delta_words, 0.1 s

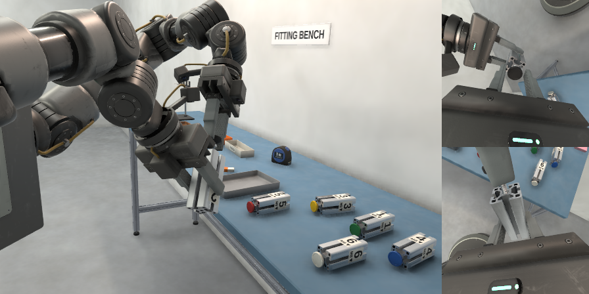R -21 225 583, 49 79 37, 82 -28 -49, 40. L -10 154 642, -12 77 -63, 32 63 71, 38. Camera 419, 1 26 97, 100 -2 0

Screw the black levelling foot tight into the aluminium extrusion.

R right 0 tipaway 0 close 10 L up 1 near 1 tipaway 0 close 12
